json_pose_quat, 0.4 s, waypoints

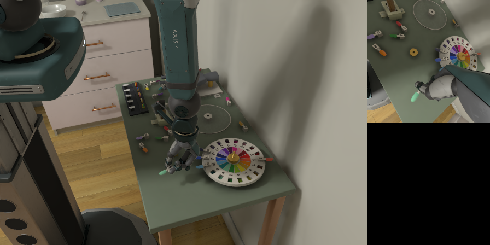R 374 -94 863, -51 -31 -80, 68 42 -60, 0, tips 46 48 118, 21 48 122, 6 33 82. Base. Camera 393 -664 1517, 2 77 -64, 100 -4 -2
{"arm": {"position": [0.374, -0.094, 0.863], "rotation": [0.156, -0.462, -0.828, 0.277], "gripper": 0.000, "thumb": [0.046, 0.048, 0.118], "index": [0.021, 0.048, 0.122], "middle": [0.006, 0.033, 0.082]}, "base": [0.000, 0.000, 0.000]}

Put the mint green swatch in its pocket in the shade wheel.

{"arm": {"position": [0.488, -0.102, 0.866], "rotation": [0.120, -0.353, -0.880, 0.295], "thumb": [0.044, 0.050, 0.118], "index": [0.020, 0.047, 0.121]}}
